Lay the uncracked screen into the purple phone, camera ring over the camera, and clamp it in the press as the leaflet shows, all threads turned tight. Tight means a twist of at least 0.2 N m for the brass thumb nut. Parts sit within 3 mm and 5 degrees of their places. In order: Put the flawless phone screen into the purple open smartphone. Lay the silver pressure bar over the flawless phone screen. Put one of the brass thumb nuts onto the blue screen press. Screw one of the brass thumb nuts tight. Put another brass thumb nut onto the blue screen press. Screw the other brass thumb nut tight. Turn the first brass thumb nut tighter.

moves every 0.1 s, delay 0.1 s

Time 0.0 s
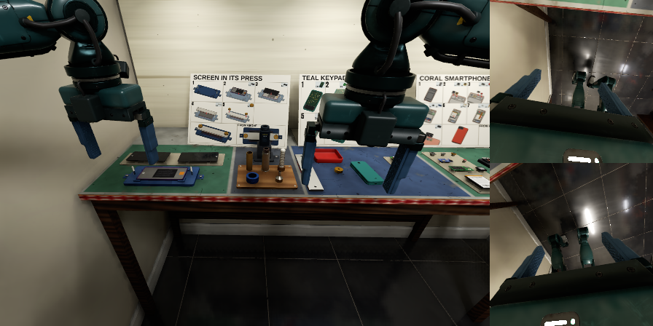C531 R538553316500600499598500482110e600510276 L443553338500600499598500483110e391509286

hold
B501499501
B504496502
B508493504
B512489506
B515486508
B519483509
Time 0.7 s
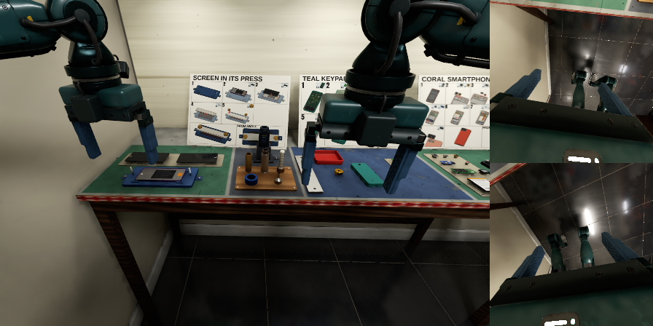C531 R538553316500600499598500482110e601510277 L443553338500600499598500483110e391509286

B523480511
B526476513
B529474515
B531472516
B534470517
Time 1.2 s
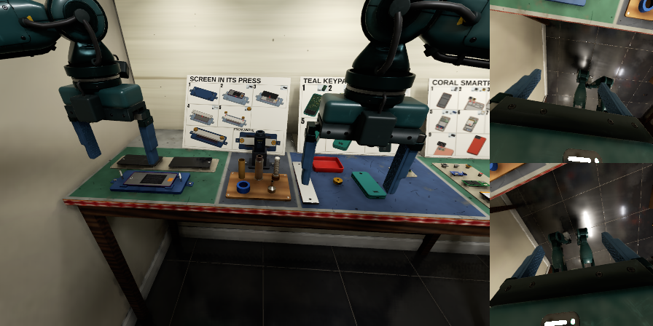C531 R538553316500600499598500482110e600510276 L443553338500600499598500483110e390509286

B536467518
B538466519
B539465520
B541464521
B542463521
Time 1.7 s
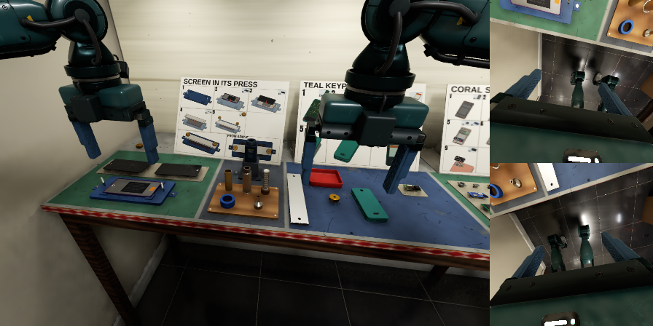C531 R538553316500600499598500482110e602510278 L443553338500600499598500483110e393509287

B542463521
B541463521
B541463521
B541464520
B540465520
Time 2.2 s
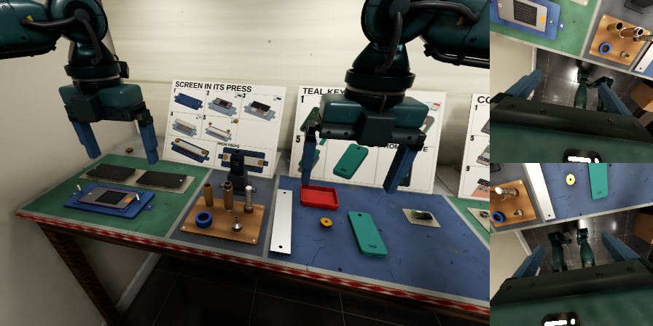C531 R538553316500600499598500482110e600510276 L443553338500600499598500483110e391509286

B538466519
B536467518
B534470517
B531472516
B529474515
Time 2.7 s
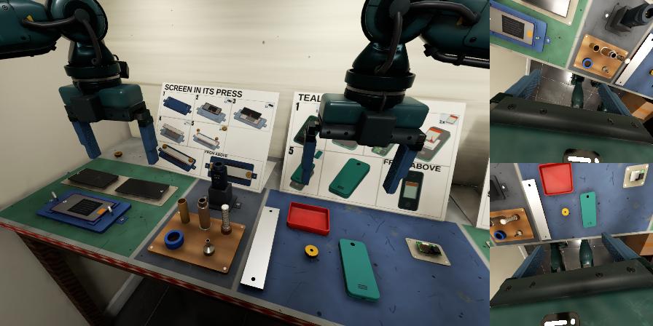C531 R538553316500600499598500482110e600510276 L443553338500600499598500483110e390509286

B526477513
B523480512
B519482510
B515485508
B511489506
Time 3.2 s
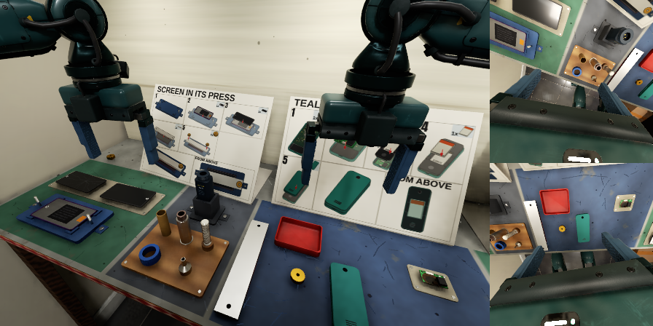C531 R538553316500600499598500482110e601510276 L443553338500600499598500483110e391509286

B508493504
B505497502
hold
hold
hold
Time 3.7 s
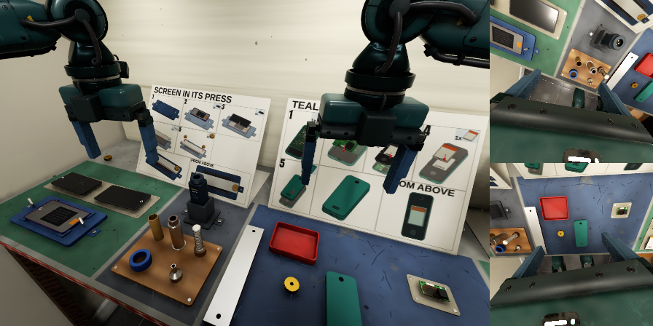C531 R538553316500600499598500482110e600510276 L443553338500600499598500483110e390509286

hold
hold
L491512510500488500500
L481525521500475500500
L473534529500467500500
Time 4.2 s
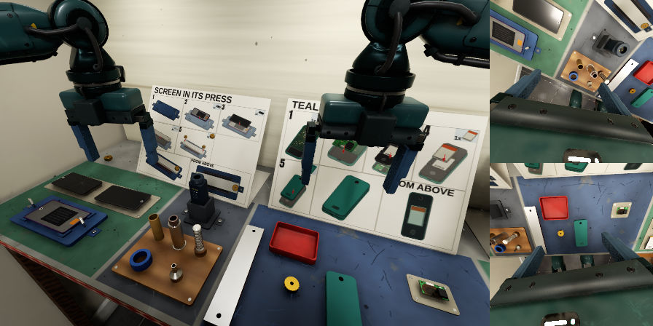C531 R538553316500600499598500482110e600510276 L440557341500600499600500495110e390510286

L469539532500461500500e495522509
L468541533501459500500e495528512
L468542535501459500471
L469541535501459500500e503521514
L470540534501459500500
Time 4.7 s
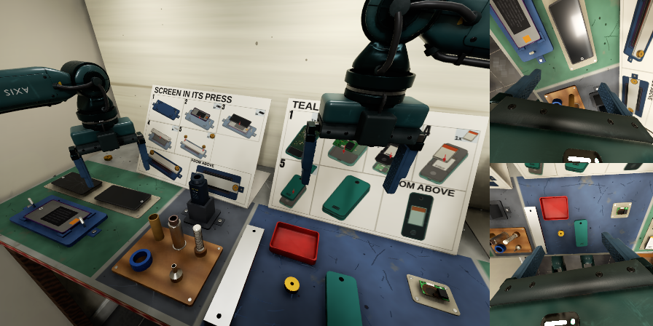C531 R538553316500600499598500482110e600510276 L423579358500600499576501565110e389521292

L473536530501464500500
L478529524501472500500
L488516513501484500500
L496504504
L500499501
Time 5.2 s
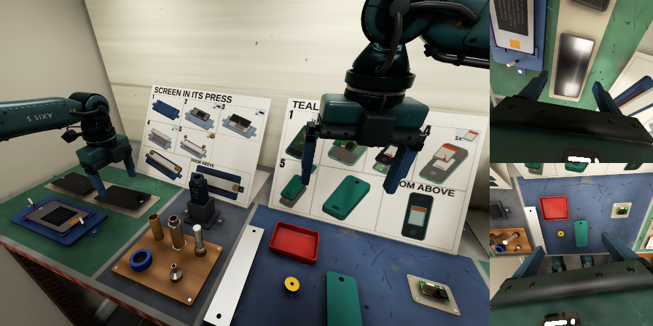C531 R538553316500600499598500482110e600510276 L412594370500600499535501594081e393529299

hold
hold
hold
L500513499500498500500
L500526499500496500500
L500526499
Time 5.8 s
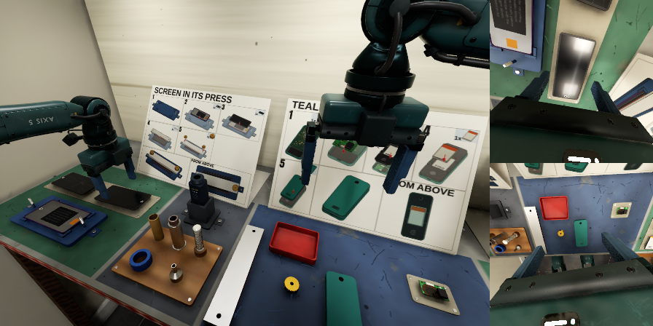C531 R538553316500600499598500482110e600510276 L412597370500600500533500594081e392530299

L500517500
L500509500
hold
hold
L500499500500500500476
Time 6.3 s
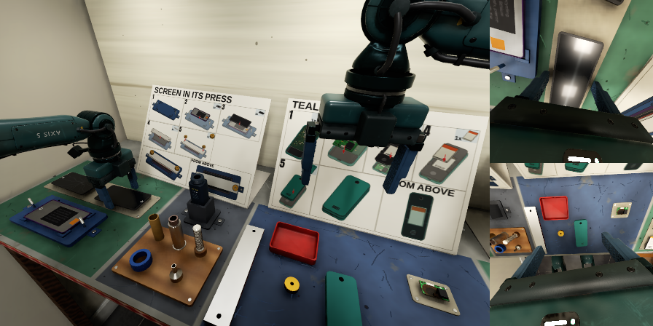C531 R538553316500600499598500482110e600510276 L412604370500600500532500595081e392533300

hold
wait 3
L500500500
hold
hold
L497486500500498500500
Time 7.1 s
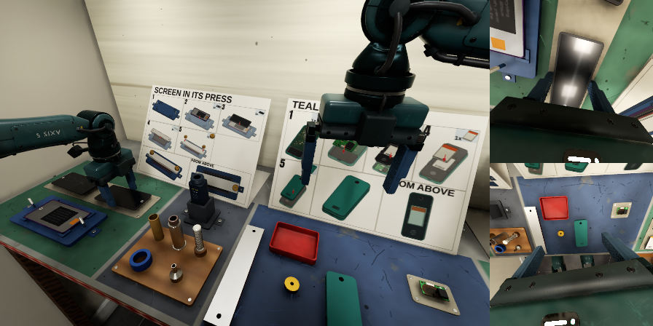C531 R538553316500600499598500482110e600510276 L412604370500600500532500595067e392533300

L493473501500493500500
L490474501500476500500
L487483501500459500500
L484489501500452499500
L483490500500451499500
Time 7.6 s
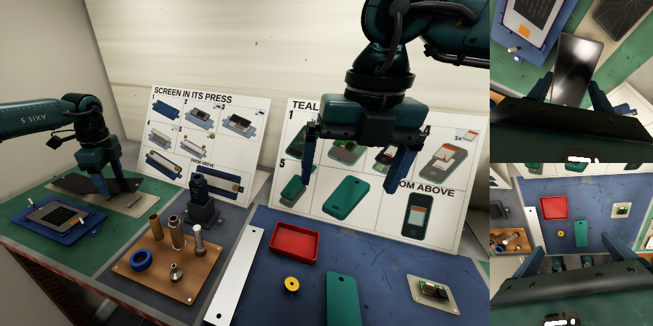C531 R538553316500600499598500482110e600510276 L406593370500600500479500598061e391530298

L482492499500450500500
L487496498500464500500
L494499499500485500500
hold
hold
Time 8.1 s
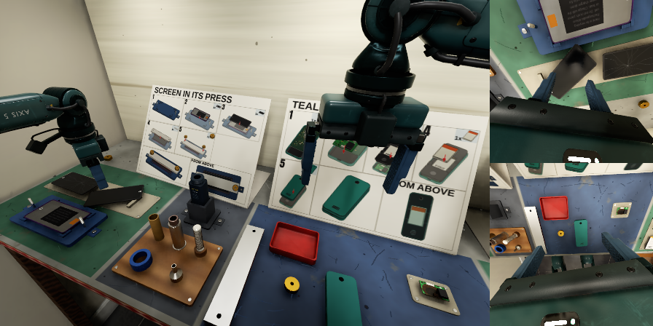C531 R538553316500600499598500482110e600510276 L401591370500600500433500574057e390529296

L505504502500515500524
L510509503500529500500
L511514504500530500500
L509516503500525500500
L506518502500516500500
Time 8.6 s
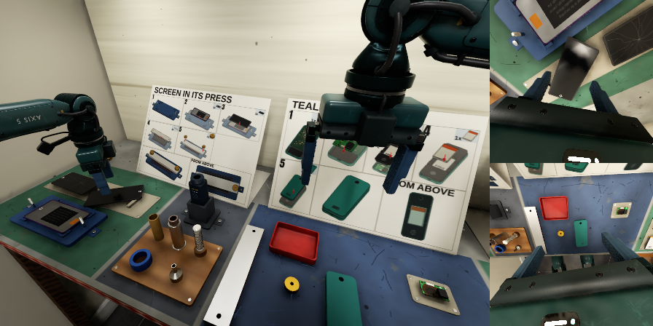C531 R538553316500600499598500482110e600510276 L404595371500600500465500594079e391531298

L503519501500508500500
L501517501500503500500
L500513500500501500482
L500507500
hold
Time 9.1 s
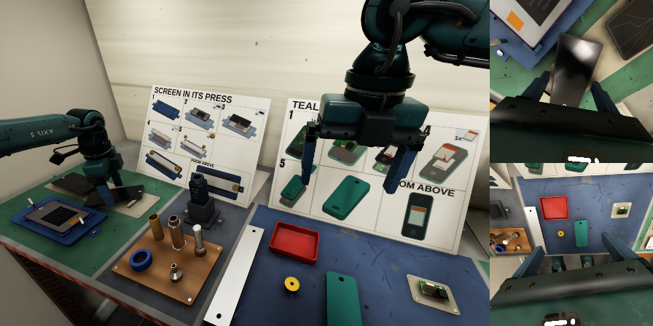C531 R538553316500600499598500482110e600510276 L405604372500600500476500597075e392535300

hold
hold
hold
L500500500500500500494
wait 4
L497485500500497500500
L494471500500490500500
L490471500500472500500e499487495
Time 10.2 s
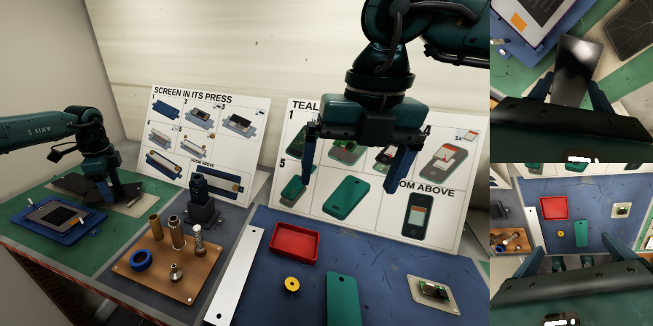C531 R538553316500600499598500482110e600510276 L404598372500600500469500595067e392533299

L486480499500455500500e499489497
L483486498500448500500
L481490495500447500500
L481493493500447500500e491503491
L480496490500447499500
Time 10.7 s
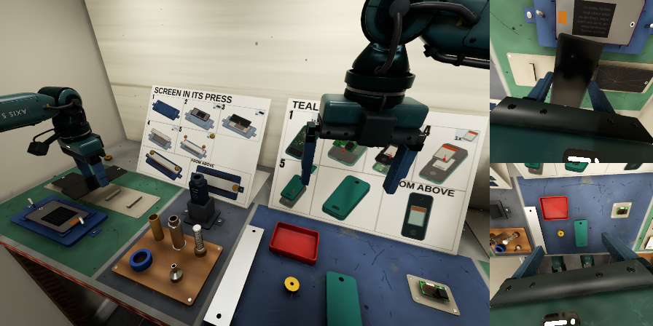C531 R538553316500600499598500482110e600510276 L396590370500600500408500540067e390529296

L482498487500447499500
L484500485499446500500
L486503483499446500500
L487505482500446500500
L489506481500446499500
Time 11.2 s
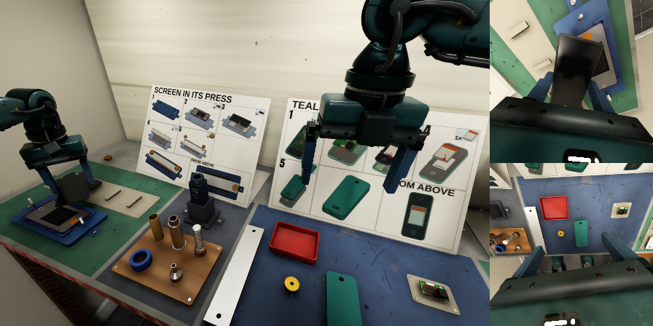C531 R538553316500600499598500482110e600510276 L386591361500600500425500434067e381532287

L491506482500450499500
L495504489499469500500
hold
L500500500500499500500
hold
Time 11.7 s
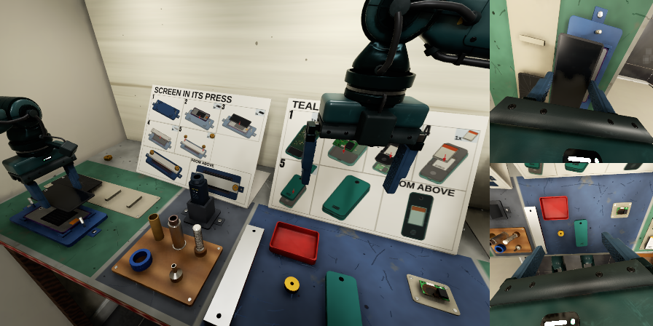C531 R538553316500600499598500482110e600510276 L384592356500600499464499407067e378534282

hold
L494505493
L489511485
L490517486
L494521492
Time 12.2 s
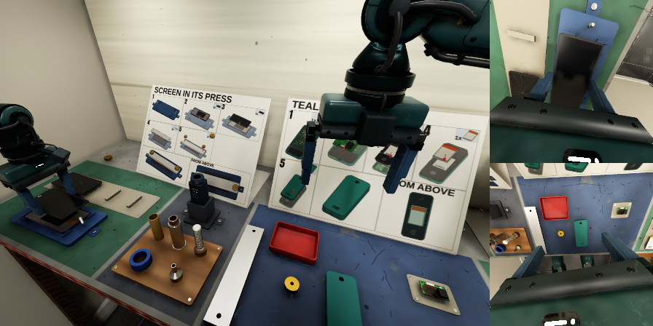C531 R538553316500600499598500482110e600510276 L381596352500600500464500407067e376536279

L497518497
L499511499500499500510
L500505500
hold
L500500500
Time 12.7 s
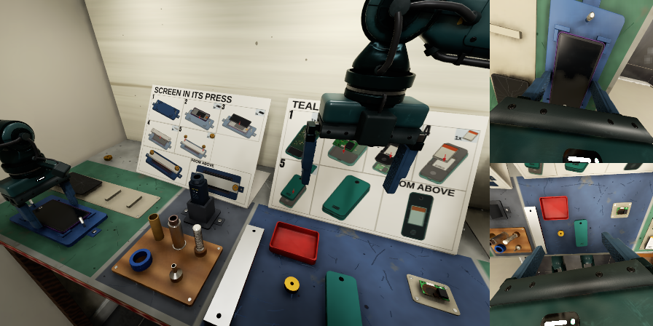C531 R538553316500600499598500482110e600510276 L380602351500600500465500407077e375539277

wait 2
L506487504500503500500
L515475507500508500500
L529471501500525500500
L540474491500543500500
L544476483500550500500
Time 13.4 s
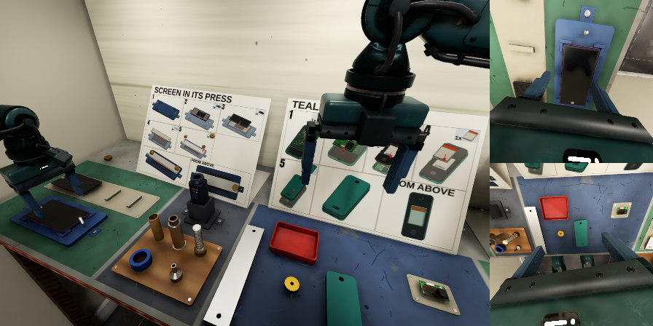C531 R538553316500600499598500482110e600510276 L389592351500600500440500420077e375536278

L545477478500552501480e498494494
L544479474500552501500
L544481472499552500500
L544483472499552500500
L545484472499552500500
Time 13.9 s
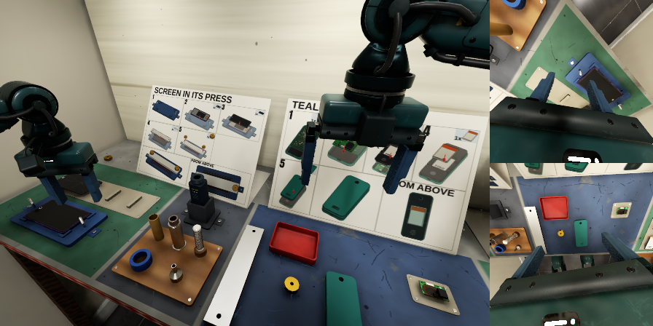C531 R538553316500600499598500482110e600510276 L411582340499600500400499496057e374535276

L545485470499552500500
L546486470499552500500e506488508
L546488471499552499500e510483511
L547490471499552499500
L548492472499552500500
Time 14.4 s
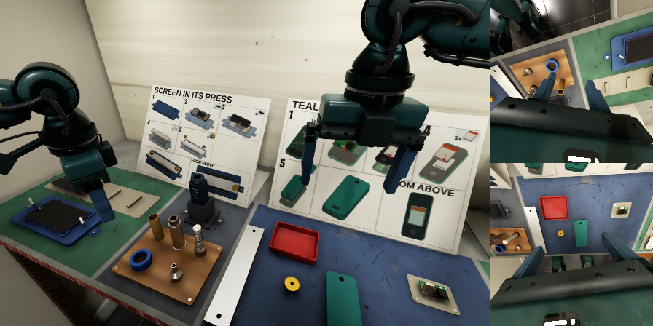C531 R538553316500600499598500482110e600510276 L438572323500600500451499587057e379527281

L549494472499552500500
L550497473499552499500e525480524
L550500475499552499500e530479526
L551505479500552500500e537483531
L552511482499552500500e543489534
